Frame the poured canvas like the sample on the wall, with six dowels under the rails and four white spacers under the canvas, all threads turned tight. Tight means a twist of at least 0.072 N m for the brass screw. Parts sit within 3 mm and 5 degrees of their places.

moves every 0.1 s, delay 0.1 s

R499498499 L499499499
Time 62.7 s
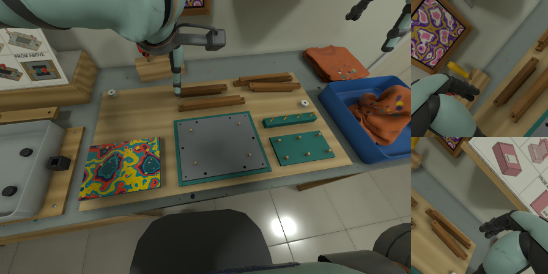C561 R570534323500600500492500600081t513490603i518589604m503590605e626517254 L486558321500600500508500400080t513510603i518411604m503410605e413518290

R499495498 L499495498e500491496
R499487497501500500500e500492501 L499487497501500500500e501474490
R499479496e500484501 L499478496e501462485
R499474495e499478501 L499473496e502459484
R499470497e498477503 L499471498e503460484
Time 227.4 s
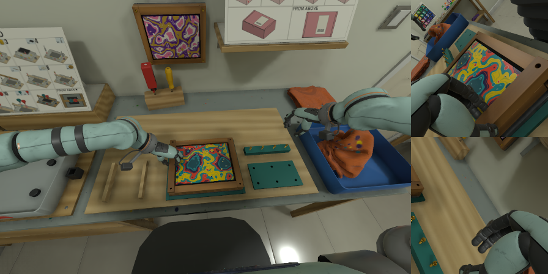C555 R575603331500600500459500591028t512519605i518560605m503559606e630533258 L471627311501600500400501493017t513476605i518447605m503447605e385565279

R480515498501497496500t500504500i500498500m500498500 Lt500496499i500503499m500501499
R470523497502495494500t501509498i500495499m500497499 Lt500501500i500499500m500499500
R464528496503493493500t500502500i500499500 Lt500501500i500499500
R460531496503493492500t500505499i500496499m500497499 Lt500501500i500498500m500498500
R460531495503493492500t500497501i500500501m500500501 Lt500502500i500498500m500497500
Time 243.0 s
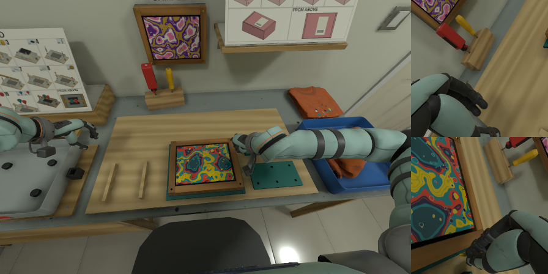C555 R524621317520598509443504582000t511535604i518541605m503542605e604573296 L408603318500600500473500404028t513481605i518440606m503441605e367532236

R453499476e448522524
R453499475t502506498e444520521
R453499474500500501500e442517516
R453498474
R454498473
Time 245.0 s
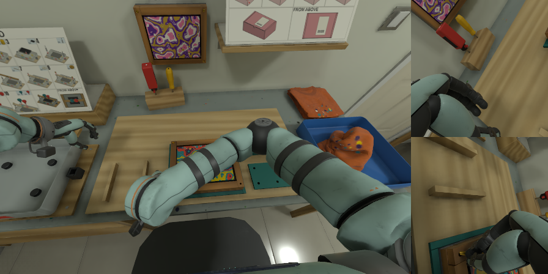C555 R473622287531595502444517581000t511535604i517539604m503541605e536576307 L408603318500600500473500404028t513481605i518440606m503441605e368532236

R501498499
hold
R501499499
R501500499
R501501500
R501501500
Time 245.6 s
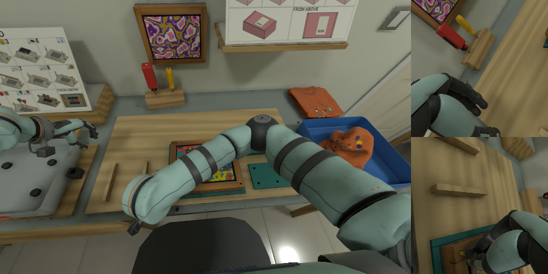C555 R473622288532595501444518581000t511535604i517539604m503541605e536577307 L408603318500600500473500404028t513481605i518440606m503441605e368532236

R501500500
R501500500501500500500
R501500500
R501501499
R501502498
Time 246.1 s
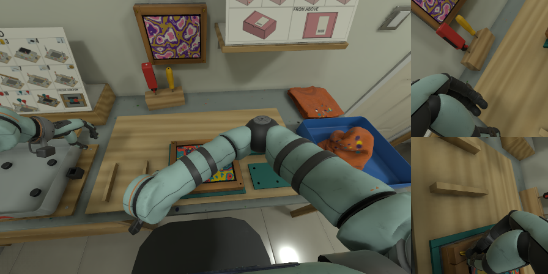C555 R473623288532595502444517581000t511535604i517539604m503541605e536577307 L408603318500600500473500404028t513481605i518440606m503441605e368532236

R501504498
R501505498
R501505498
R501503499
R501502500
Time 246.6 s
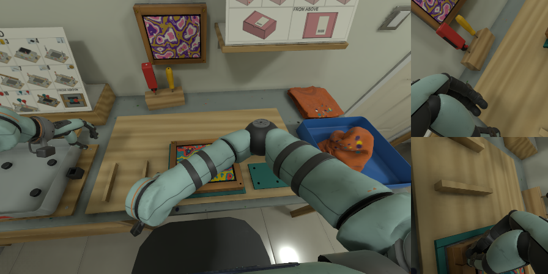C555 R473626287532595502444517581000t511535604i517539605m503541605e537579306 L408603318500600500473500404028t513481605i518440606m503441605e368532236

hold
R501500499i500499499
R501499499
Ri500497499
hold
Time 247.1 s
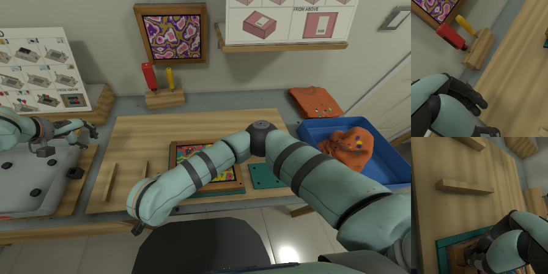C555 R473627288532595502444517581000t511535604i518539605m503541605e537580305 L408603318500600500473500404028t513481605i518440606m503441605e368532236

hold
Rt502504499i499499500m500500499
R501498499t502497500i501508502m500506500
Rt502490500i500509500m500511500
R501498499t502488500i501515500m500514501
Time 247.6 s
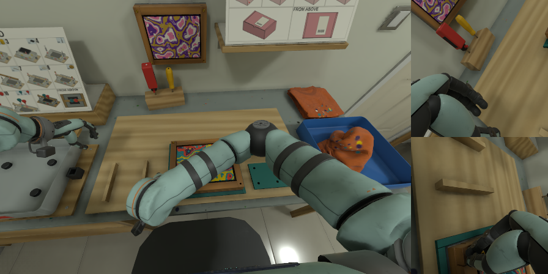C555 R473627288532595502444517581001t512532604i518544606m503547605e537580306 L408603318500600500473500404028t513481605i518440606m503441605e368532236

Ri500514500m500511500
R501497500i499512499m500506500
R501496500i499507500m500502500
R500495500i500501500
R499494500m500499500
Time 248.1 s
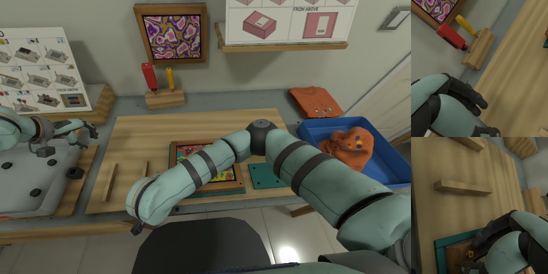C555 R473626288532595502444517581023t513523604i518559605m503557605e537579306 L408603318500600500473500404028t513481605i518440606m503441605e368532236

R499494499i500498500
hold
Ri500499500
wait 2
R501497499
R503496501
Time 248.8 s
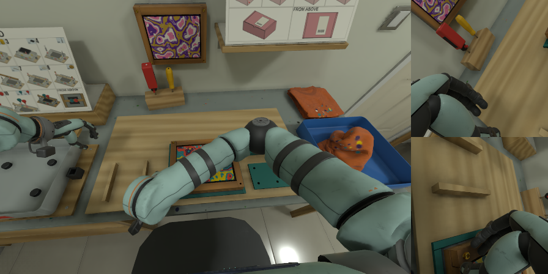C555 R472624288532595502444517581021t513522604i518556605m503556605e536578306 L408603318500600500473500404028t513481605i518440606m503441605e368532236

R516495508e518503504
R530495517501500501500
R541497522501500502500
R546499524501500502500
R547500524
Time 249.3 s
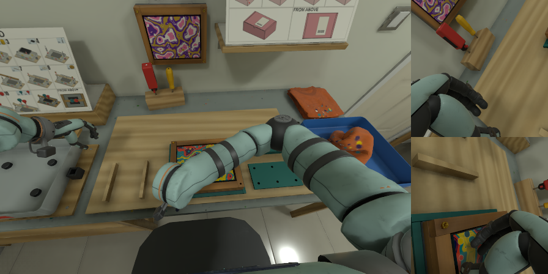C555 R488623297529596503444515581021t513522604i518556605m503556605e556579309 L408603318500600500473500404028t513481605i518440606m503441605e368532236

R547501523501500501500e559504494
R546501522501500502500
R547501522
R548501522502501501500
R548501521
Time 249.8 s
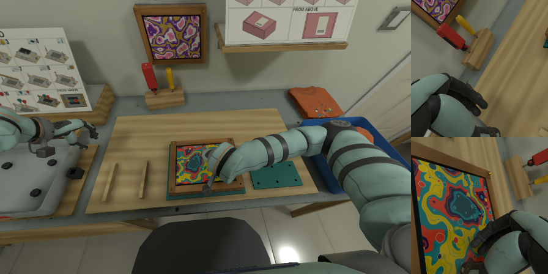C555 R514624310526596505444511582021t513522604i518556605m503556605e589578303 L408603318500600500473500404028t513481605i518440606m503441605e368532236

R549500520501500501500
R549500519501500502500
R549501518501500502500
R549501517501500502500
R550500517502500502500
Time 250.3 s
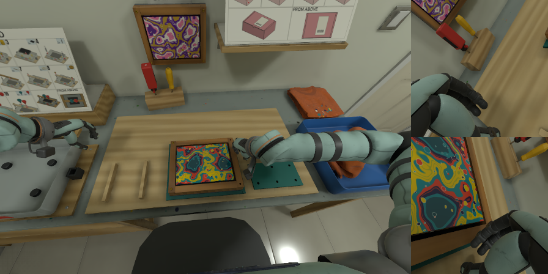C555 R540625321523597506443508582021t513522604i518556605m503556605e616567287 L408603318500600500473500404028t513481605i518440606m503441605e367532236

R550500517
R549501516501500501500
R549501514501500502500
R544502512
R536504510501500501500
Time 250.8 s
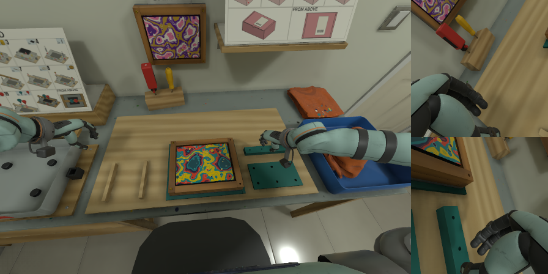C555 R566627330520598508443505582021t513522604i518556605m503556605e628553270 L408603319500600500473500404028t513481605i518440606m503441605e367532236

R521504506
R507503501
hold
hold
hold
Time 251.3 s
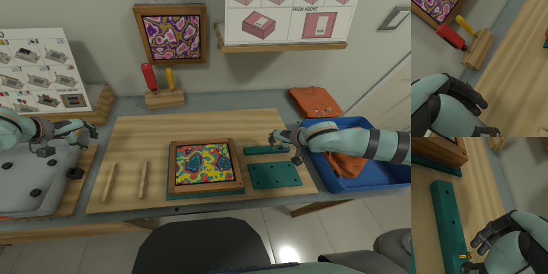C555 R572628332520598509443504582021t513522604i518556605m503556605e629551268 L408603319500600500473500404028t513481605i518440606m503441605e367532236

hold
hold
hold
R499498499
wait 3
R500503500t500504500i500496500m500495500
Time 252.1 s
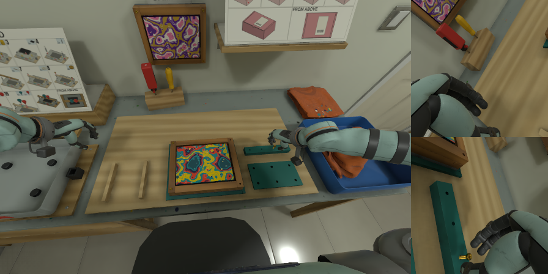C555 R571628332520598509443504582021t513522604i518556605m503556605e629551268 L408603319500600500473500404028t513481605i518440606m503441605e367532236

R500508501
R500508501i500495500m500495500
R500506500t500503500i500495500m500495500e499503503
R500504499t500503500i500495500m500495500e499501503
R500502499t500503500i500495500m500495500
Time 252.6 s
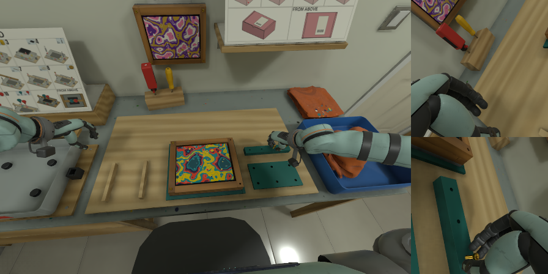C555 R571632332520598509443504582008t513528604i518549605m503547605e628554270 L408603318500600500473500404028t513481605i518440606m503441605e367532236

Rt500503500i500495500m500495500
Rt499503500i500495500m500495500
Rt499504500i500495500
R500498499
R500492499t500504501
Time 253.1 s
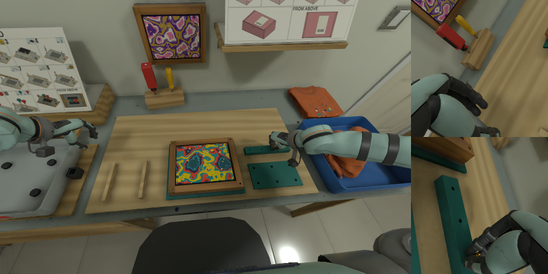C555 R571632332520598509443504582000t512532604i518543606m503542605e628554270 L408603318500600500473500404028t513481605i518440606m503441605e367532236

R500485499t500504501
R500483499t500501499i500497499m500499499
R498483499t501505497i499495498m500497499
R484487502
R467492504t501505498i499496498m501497499
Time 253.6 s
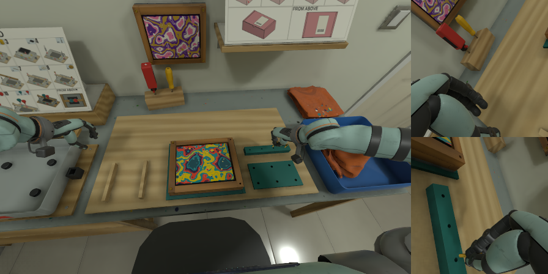C555 R568625333520598509443504582000t513534604i517540605m503541605e628551271 L408603318500600500473500404028t513481605i518440606m503441605e367532236

R456493506
R452492506
R451492506
R452492506t501504499i500496499
R453493505t501503499
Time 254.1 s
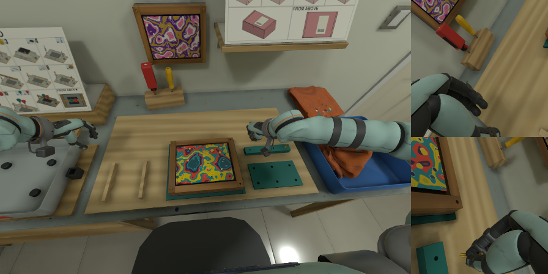C555 R540621337520598509443504582000t512534604i518540605m504541605e616562288 L408603318500600500473500404028t513481605i518440606m503441605e367532236

R455494505e467512530
R465496504e472508523
R476498502i500497499e480506515
R488499500
hold
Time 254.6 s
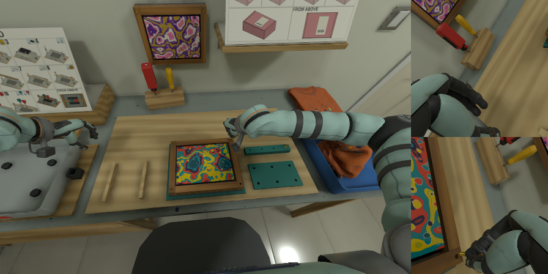C555 R526621338520598509443504582000t511533604i518539605m504540605e603567299 L408603318500600500473500404028t513481605i518440606m503441605e368532236

hold
hold
hold
hold
R501499500
hold
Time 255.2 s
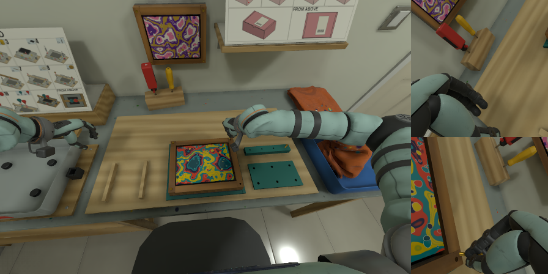C555 R526621339520598509443504582000t511533604i518539605m504540605e603567299 L408603318500600500473500404028t513481605i518440606m503441605e368532236

hold
hold
R501500499499500497500
R502501498497500494500
R502501498496500493500
R501501498497500494500
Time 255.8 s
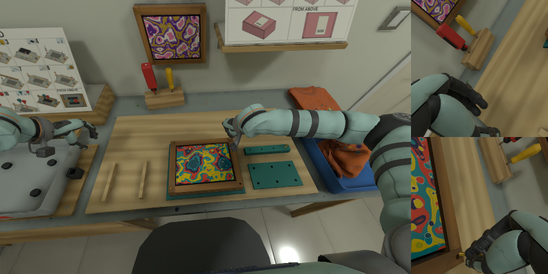C555 R527622338525597506443510582000t511533604i518539605m504540605e601566301 L408603318500600500473500404028t513481605i518440606m503441605e367532236

R500500498498500496500
hold
hold
hold
R501500500501500500500
R501500501
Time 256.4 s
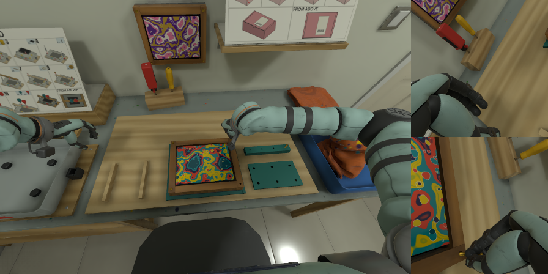C555 R527622338530595504444515581000t511533604i518539605m504540605e599566302 L408603318500600500473500404028t513481605i518440606m503441605e367532236

R501500501
R501500501
R501501500
hold
R501501499
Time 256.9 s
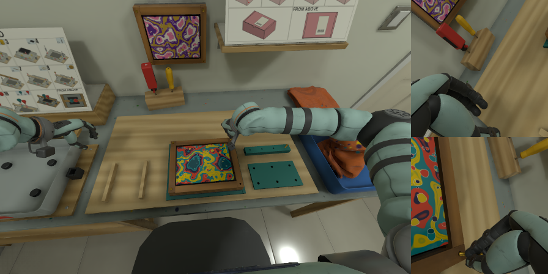C555 R527623339530595504444514581000t511533604i518539605m504540605e599566302 L408603318500600500473500404028t513481605i518440606m503441605e368532236

R501502499
R500504499
R500505499
R501505499
R501503499
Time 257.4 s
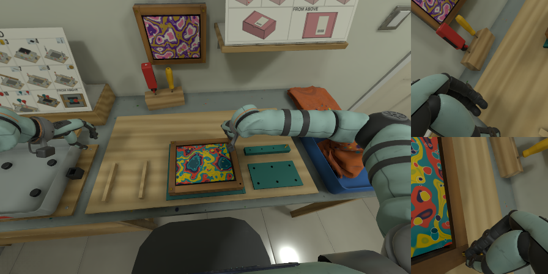C555 R527626339530595504444514581000t511533604i518539605m504540605e599568301 L408603318500600500473500404028t513481605i518440606m503441605e368532236

R501502498
R501501498
hold
hold
hold
Rt502503500i499499500m499500500
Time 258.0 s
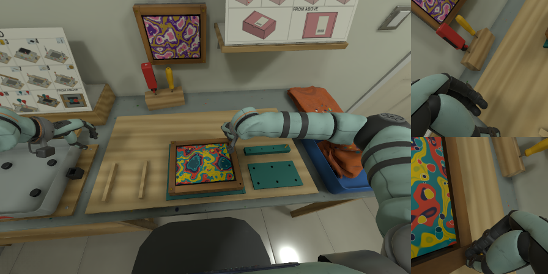C555 R527627339530595504444514581000t511533604i518539605m504540605e599569301 L408603318500600500473500404028t513481605i518440606m503441605e368532236

Rt501498500i500507501m499506500
R500498500t501492500i500511501m500510500
Rt501490500i501516501m500513500
R501498499i500515500m500513500
R501498499i500512499m500509500
